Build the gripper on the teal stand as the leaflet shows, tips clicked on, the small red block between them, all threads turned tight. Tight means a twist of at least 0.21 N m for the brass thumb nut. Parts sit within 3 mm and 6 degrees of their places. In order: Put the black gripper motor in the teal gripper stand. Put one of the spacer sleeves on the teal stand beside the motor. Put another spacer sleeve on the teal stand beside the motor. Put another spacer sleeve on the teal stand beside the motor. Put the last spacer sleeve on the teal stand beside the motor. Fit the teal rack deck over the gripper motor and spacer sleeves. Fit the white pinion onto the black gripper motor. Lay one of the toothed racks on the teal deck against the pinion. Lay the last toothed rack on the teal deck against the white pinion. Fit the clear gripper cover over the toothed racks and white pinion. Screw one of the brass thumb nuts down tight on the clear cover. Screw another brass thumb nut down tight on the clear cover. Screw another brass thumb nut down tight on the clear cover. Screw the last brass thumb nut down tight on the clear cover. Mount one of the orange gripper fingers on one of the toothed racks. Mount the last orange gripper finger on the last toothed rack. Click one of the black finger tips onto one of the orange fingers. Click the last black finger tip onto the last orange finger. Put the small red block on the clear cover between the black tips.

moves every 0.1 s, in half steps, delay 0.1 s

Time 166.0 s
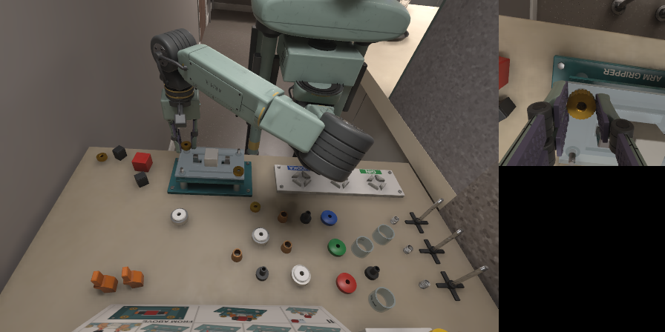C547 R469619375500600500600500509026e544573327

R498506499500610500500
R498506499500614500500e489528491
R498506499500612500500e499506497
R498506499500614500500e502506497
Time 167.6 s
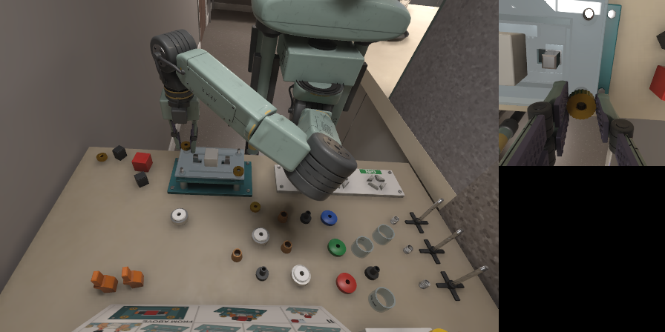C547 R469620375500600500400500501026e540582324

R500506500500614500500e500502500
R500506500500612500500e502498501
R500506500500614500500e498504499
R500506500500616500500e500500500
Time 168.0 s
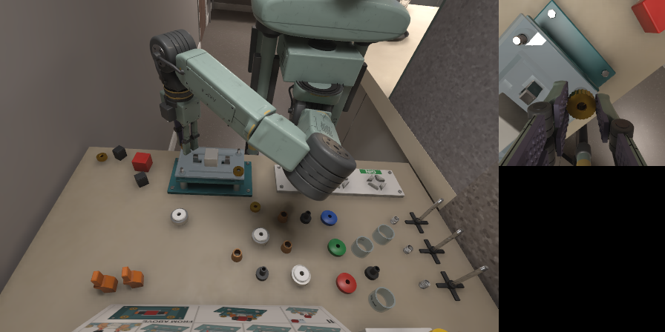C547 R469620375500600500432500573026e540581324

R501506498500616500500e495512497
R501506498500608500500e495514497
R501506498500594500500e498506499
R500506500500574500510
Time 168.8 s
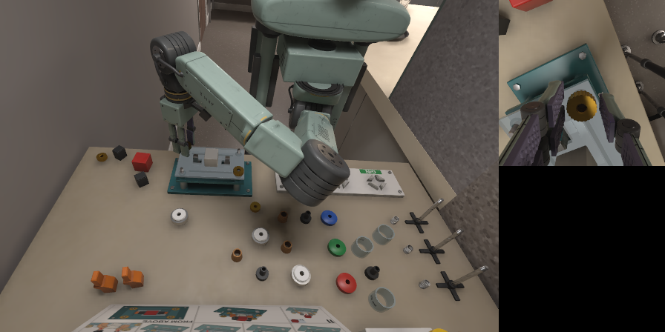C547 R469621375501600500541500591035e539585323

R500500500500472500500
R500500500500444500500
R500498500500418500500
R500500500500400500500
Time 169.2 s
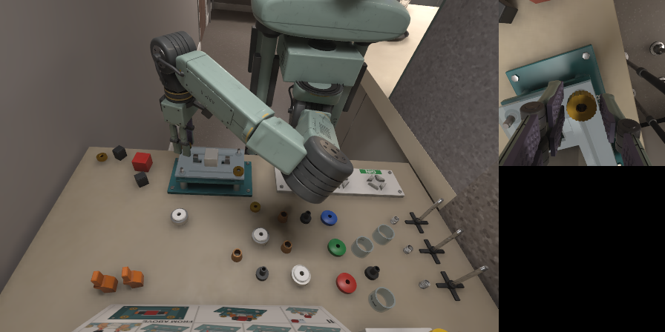C547 R469620375500600500522500598035e540582324

R498500499499392502500
R500500500499388502500e515470509
R500498500500390500500e504496500
R501500498502388501500e503496502
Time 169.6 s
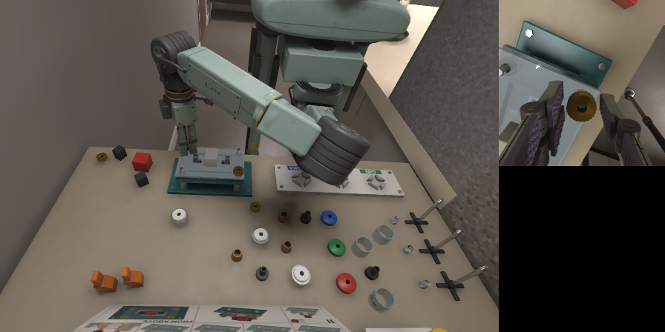C547 R469620375500600499448501585035e544574326

R500500500500388500500e503500499
R500500500500390500500e497506498
R500500500500388500500e500500500
R500500500500388500500e501502498
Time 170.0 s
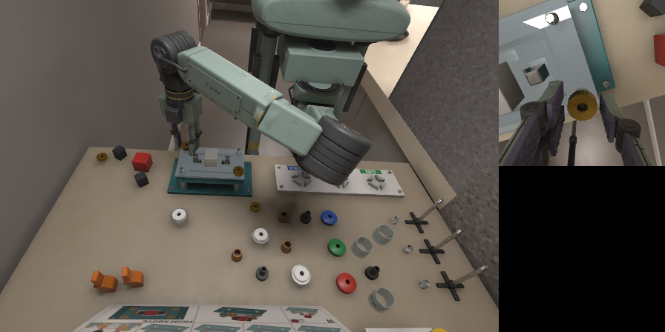C547 R469620375500600500402500520035e544574326

R500500500500390500500e502496501
R498500499500390500500e502496501
R500500500500388500500e503500499
R500500500500390500500e500502500
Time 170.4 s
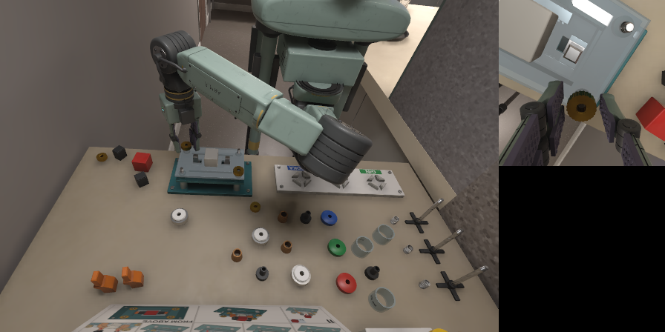C547 R469620375500600500419500442035e544573327

R500500500500388500500e498502499
R500500500500390500500e498504499
R500500500499388502500e503496502
R500500500500388500500e502498501
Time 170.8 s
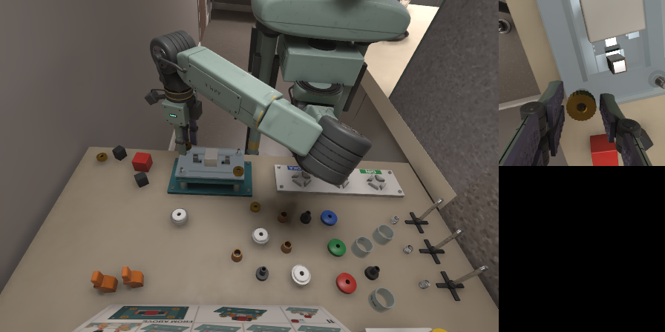C547 R469620375500600500487500401035e544574326

R500500500500388500500e497506498
R500500500500390500500e498502499
R500500500500388500500e498502499
R500500500500390500500e502494501
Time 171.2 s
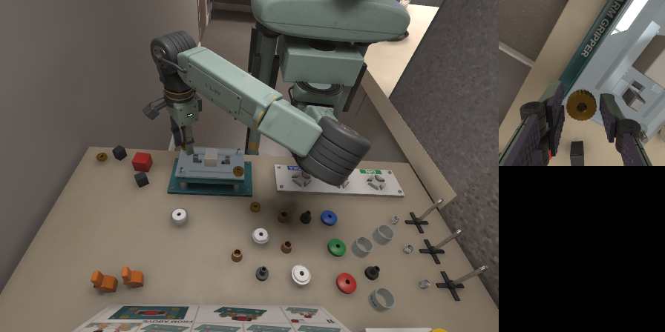C547 R469620375500600500564500423035e544574327

R500500500500390500500e502496501
R500500500500390500500e497506498
R500500500500388500500e503494502
R500500500500392500483e509480508
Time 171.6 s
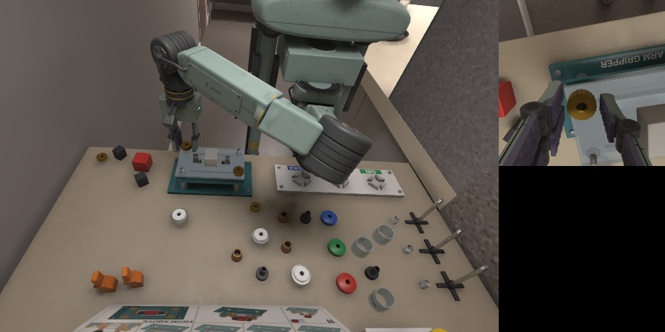C547 R469620375500600500600500495035e544574326

R500500500500406500500
R500500500500426500500e512474512
R500500500500460500500
hold
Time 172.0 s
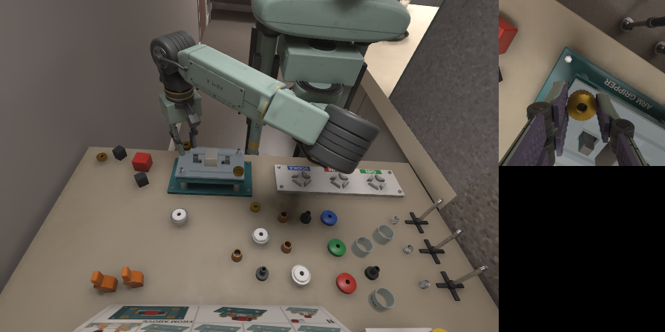C547 R469620375500600500581500559027e546568329

R500498500500498500500
hold
R500498500500500500490
hold
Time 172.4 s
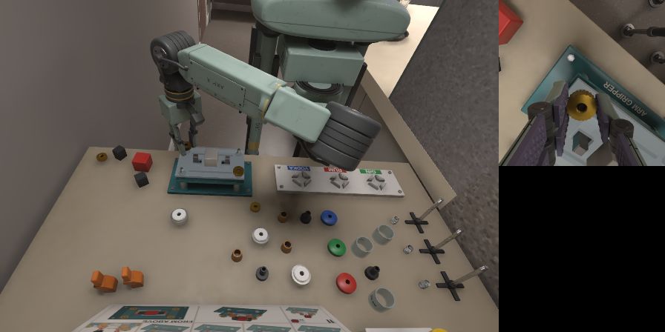C547 R469620375500600500577500564026e547568329

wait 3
R497496501
hold
hold
R500496500500530500500
R500496500502562501500
R500496500502590501500e482548480
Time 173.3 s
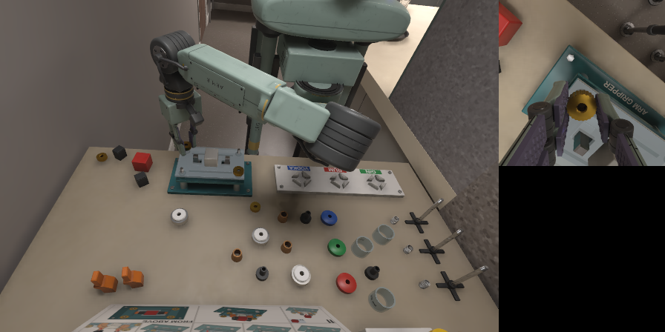C547 R469620375500600500582500557026e546569329

R499496502500608500500
R499496502500618500500e469560481
R499496502500618500500e481538488
R500496500500622500500e491518495
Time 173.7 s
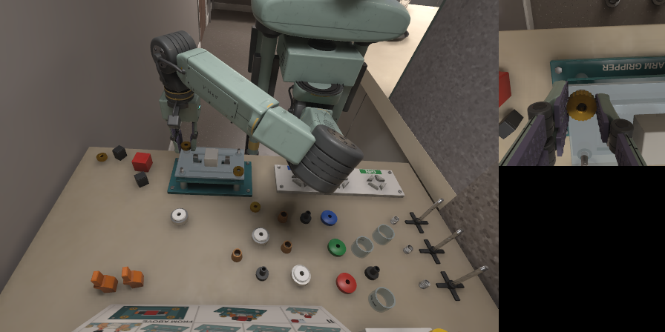C547 R469620375500600499599500487026e541579325

R500496500500620500500e500500500
R500496500500620500500e500500500
R500496500500618500500e500502500
R500496500500620500500e501494503
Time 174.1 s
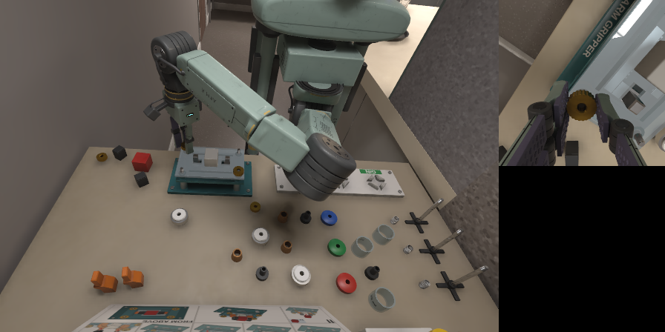C547 R469620375500600499552500415026e540582324

R500496500501618498500e500500500
R500496500500618500500e497502501
R500496500500622500500e502494501
R500496500500620500500e498502499
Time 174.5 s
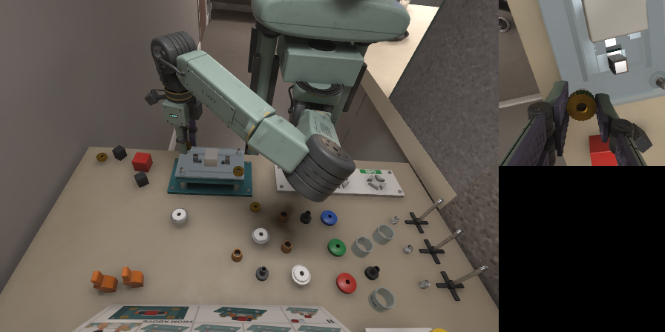C547 R469621375500600500468500405026e540582324

R500496500500618500500e497500501
R500496500500618500500e502490504
R500496500498620499500e497500501
R501496498498620499500e497500501
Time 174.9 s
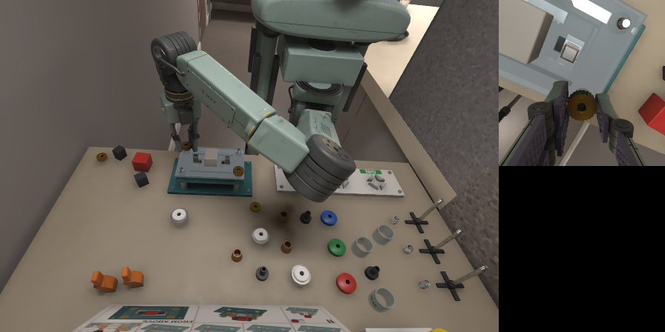C547 R469621375500600500406500465026e540582324

R501496498500620500500e503492502
R500496500500620500500e500498500
R500496500500620500500e499498502
R500496500500618500500e502496501
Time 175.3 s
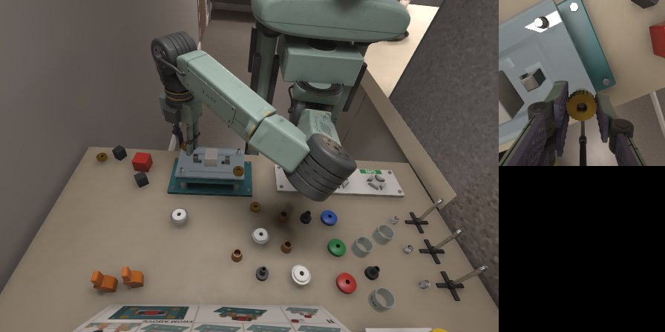C547 R469621375500600500413500550026e540582324

R500496500500618500500e500498500
R498496499500618500500e502494501
R498496499499616502500e496506500
R498496499499602502500
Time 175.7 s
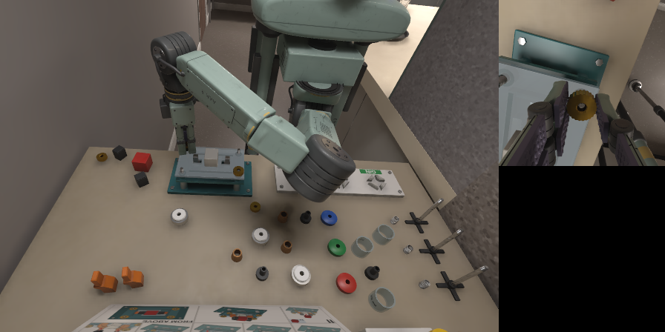C547 R469621375500600500482500598026e540582324

R498496499500576500510
R500496500500544500509
R500498500
hold
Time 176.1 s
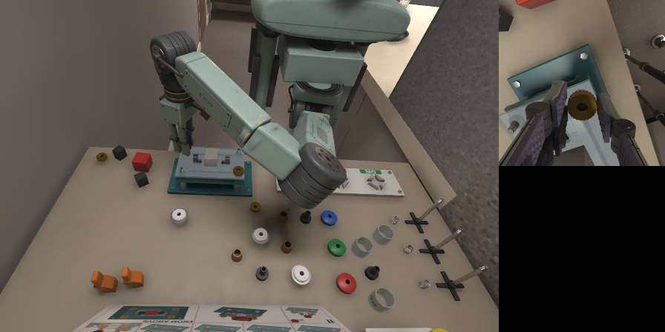C547 R469620375500600500539500592032e538587323

R500502500500496500500
R500500500500474500500
R500500500500444500500
R500500500500416500500
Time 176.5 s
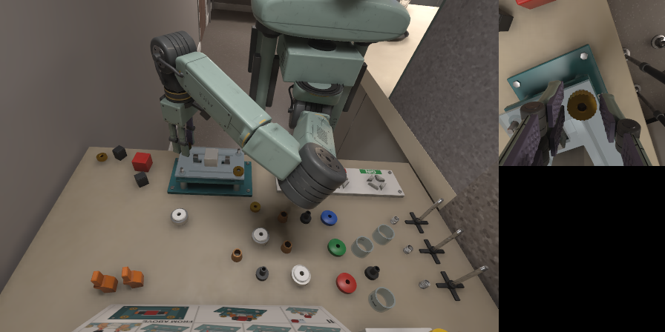C547 R469620375500600500533500594035e538586323

R500500500500398500500
R500498500500390500500
R500498500499390502500
R500500500500390500500e513472510
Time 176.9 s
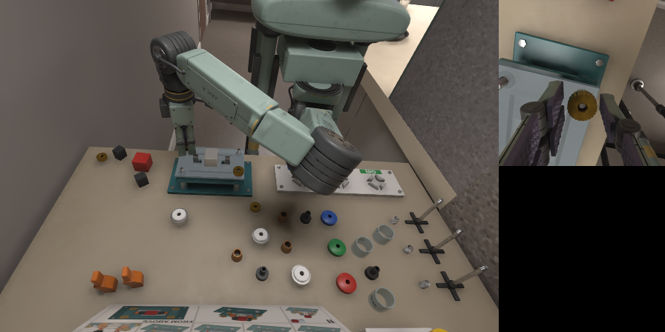C547 R469620375500600500464500593035e542577325

R500500500502388501500e503494502
R500500500502390501500e498504499
R500500500500388500500e498504499
R500500500500386500500e498504499
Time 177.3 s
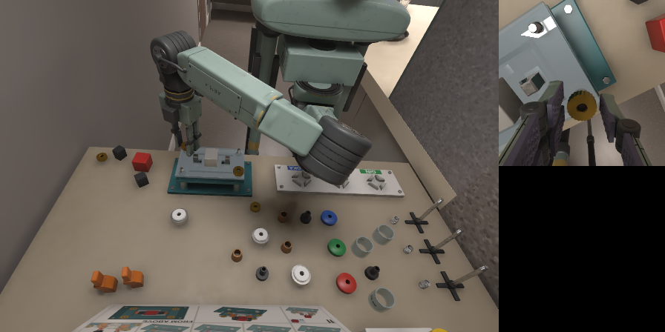C547 R469620375500600500412500548035e544573326

R500500500500390500500e503494502
R500500500500390500500e500498500
R500498500500390500500e497506498
R500500500500390500500e500500500
